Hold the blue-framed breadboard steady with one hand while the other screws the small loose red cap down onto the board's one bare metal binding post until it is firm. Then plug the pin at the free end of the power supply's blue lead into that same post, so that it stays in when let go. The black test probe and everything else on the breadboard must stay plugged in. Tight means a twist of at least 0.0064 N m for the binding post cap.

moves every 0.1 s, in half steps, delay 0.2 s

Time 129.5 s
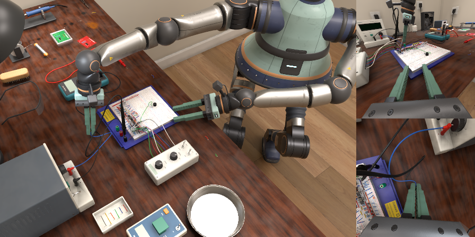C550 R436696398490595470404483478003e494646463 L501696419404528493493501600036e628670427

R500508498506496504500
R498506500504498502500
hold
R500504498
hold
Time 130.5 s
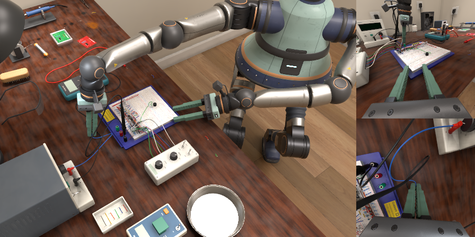C550 R436697398486596476405480474003e495647461 L501696419404528493493501600036e628670427

R498510498
R498508498
hold
R498506498
R498508500
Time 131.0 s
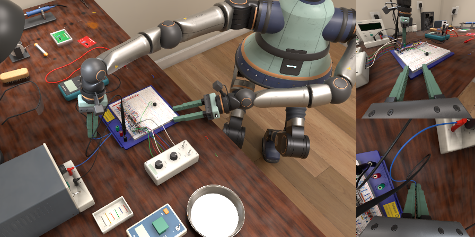C550 R436699398485596477406479474003e494648463 L501696419404528493493501600036e628670427

hold
R498504498
hold
hold
hold
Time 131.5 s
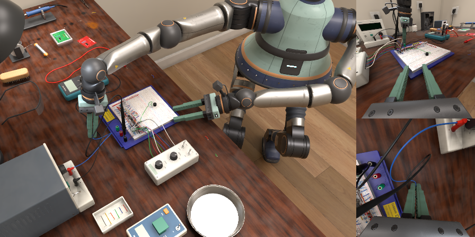C550 R436699398485596477406479474003e495647462 L501696419404528493493501600036e628670427

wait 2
R504506502504496498500
R510506504506492496500
R516506505508486496500
R518506503508478498500
R516506499508470498500
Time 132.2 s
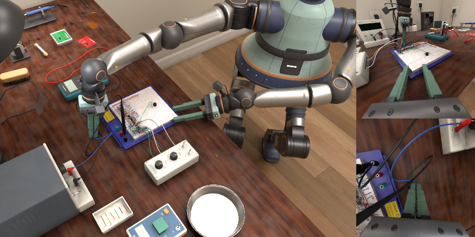C550 R438699399488597479407481470003e495647461 L501696419404528493493501600036e628670427

R514506496506466500500
R514506488504466502500
R508506490502468502500
R506504486500474504500
R498504488498480506500
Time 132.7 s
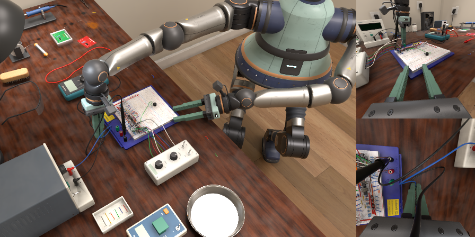C550 R442699398492598481420483443003e497647459 L501696419404529493493501600036e628670427

R494504490498486504500
R494504488498490504500
R494506492
hold
hold
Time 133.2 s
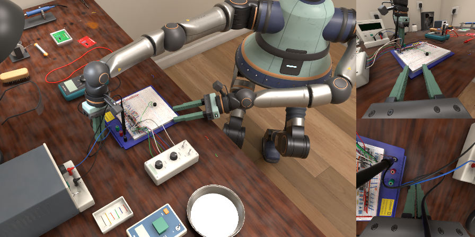C550 R442699395491597478430478432003e497647459 L501696419404528493493501600036e628670427

hold
R498504498502498502510
R498504498502496502507
R498504498502496502500
hold
R496504498500498500500
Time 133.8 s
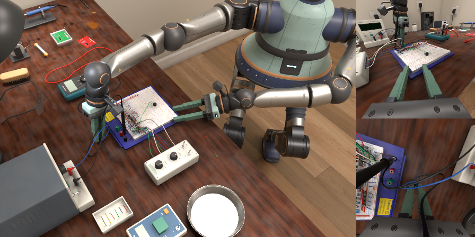C550 R442699395490597479432478430009e497647459 L501696419404528493493501600036e628670427

R498504498
hold
hold
hold
hold
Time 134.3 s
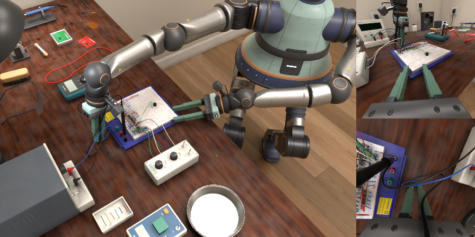C550 R442699395490597479433477429009e497647459 L501696419404528493493501600036e628670427

R500504496502498502503
R500504494504494504503
R502506492502492502500
R502506492502492502496
R502506492
R500504494
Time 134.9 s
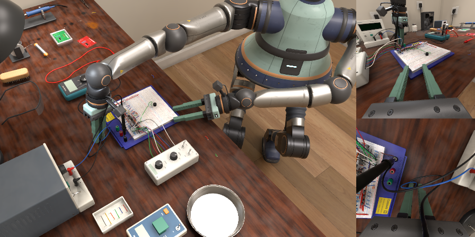C550 R442699394488597480436477426008e499647457 L501696419404529493493501600036e628670427

R500504494
R500504496e492504512
Re489504516
R498504500500500500500
hold
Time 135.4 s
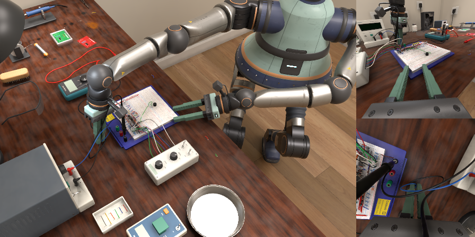C550 R443699393488597480438477425006e499647457 L501696419404529493493501600036e628670427

hold
hold
hold
R496504498500498498503
R496506498498498498503e508498490
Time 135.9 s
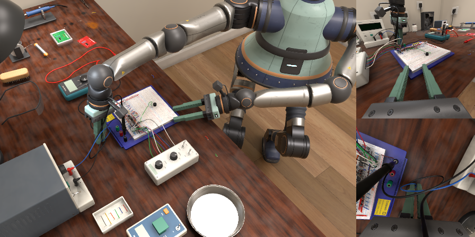C550 R443699393488597480438477425006e498647458 L501696419404529493493501600036e628670427

R500506498498502498503
R498506500498506496500
R502506502498514492500
R504506502496524488500e496504506
R506506502494530486500
